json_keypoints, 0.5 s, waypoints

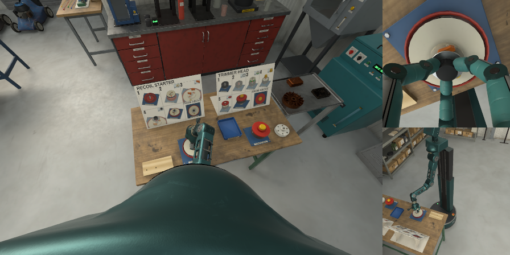R 490 24 85, -1 0 -100, -64 -77 0, 22, tips 0 -18 152, 17 10 152, -17 10 151. Base. Camera 99 7 917, 51 4 -86, 9 -100 0
{"arm": {"points": [490.7, 24.2, 204.7, 503.3, 40.3, 84.7, 476.5, 8.4, 84.8], "thumb": [0.0, -18.2, 151.5], "index": [16.9, 9.8, 151.9], "middle": [-17.1, 9.9, 151.4]}, "base": [0.0, 0.0, 0.000]}

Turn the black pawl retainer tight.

{"arm": {"points": [489.2, 23.7, 207.6, 510.8, 30.0, 87.7, 468.3, 18.3, 87.5], "thumb": [0.0, 13.2, 131.7], "index": [-21.2, -12.3, 119.0], "middle": [20.7, -12.0, 120.4]}}
